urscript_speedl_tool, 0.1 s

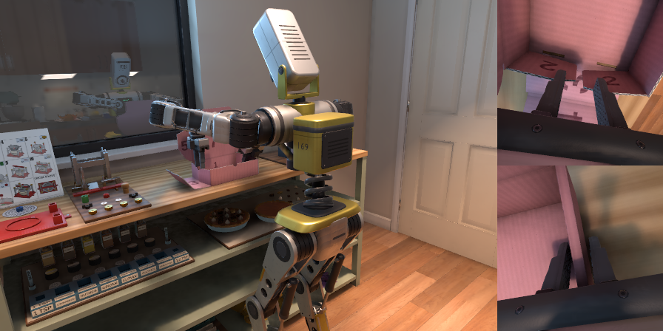R -30 415 1549, -32 85 42, 80 0 60, 23. L -227 374 1395, 0 100 0, 58 0 -81, 36. Base. Camera 453, -1 27 96, 100 4 0

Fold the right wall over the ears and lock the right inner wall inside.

speedl(in_tool([0.000, 0.000, 0.000, 0.00, 0.00, 0.00]), a=5) # right
rq_move(201) # right
speedl(in_tool([0.000, 0.000, 0.000, 0.00, 0.00, 0.00]), a=5) # left
rq_move(170) # left
set_base([0.000, 0.000, 0.00])
